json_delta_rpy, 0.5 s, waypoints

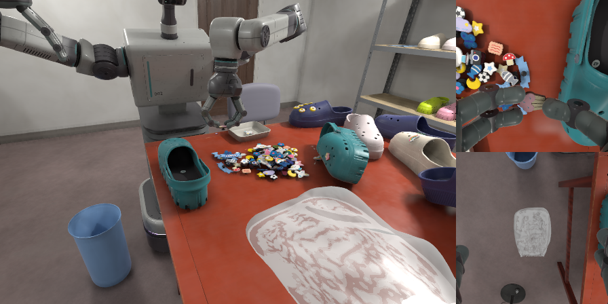R 529 -390 334, 0 0 -100, 0 100 0, 126, tips 0 -75 146, 12 74 147, -12 74 147. L 630 36 142, 7 -8 -99, -3 -100 8, 16, tips 0 18 130, 12 -14 131, -12 -16 131. Camera 1209 -194 401, -81 34 -48, 38 92 1

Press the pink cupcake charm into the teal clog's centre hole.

{"right": {"position": {"x": 0.2, "y": -0.2, "z": -0.2}}, "left": {"position": {"x": -37.8, "y": -54.6, "z": 2.9}, "rotation": {"roll": -3.7, "pitch": 0.1, "yaw": 40.1}, "grip": 0.01, "thumb": {"thumb_x": 0.0, "thumb_y": -3.4, "thumb_z": -1.7}, "index": {"index_x": 0.0, "index_y": 1.1, "index_z": -0.5}, "middle": {"middle_x": 0.0, "middle_y": 4.9, "middle_z": -2.2}}}
